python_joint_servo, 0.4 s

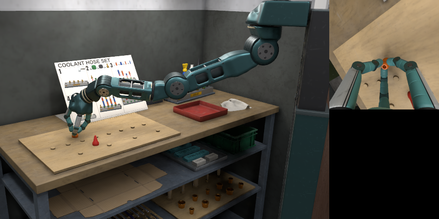R joints -24 60 37 -28 -44 -147, 751 238 41, 33 1 -95, -94 -3 -33, 13, tips 0 -12 151, 14 8 152, -14 8 152. Torso joints 603. Base. Camera -7 1323 548, 31 -90 -31, -94 -33 2
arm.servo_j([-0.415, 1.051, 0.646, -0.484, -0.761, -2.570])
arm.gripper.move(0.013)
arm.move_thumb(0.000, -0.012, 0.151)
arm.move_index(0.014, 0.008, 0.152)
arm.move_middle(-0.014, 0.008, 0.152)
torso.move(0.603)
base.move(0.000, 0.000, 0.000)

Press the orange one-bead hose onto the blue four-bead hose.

arm.servo_j([-0.415, 1.053, 0.694, -0.462, -0.805, -2.602])
arm.gripper.move(0.000)
arm.move_thumb(0.000, 0.006, 0.141)
arm.move_index(-0.009, -0.005, 0.136)
arm.move_middle(0.010, -0.005, 0.136)
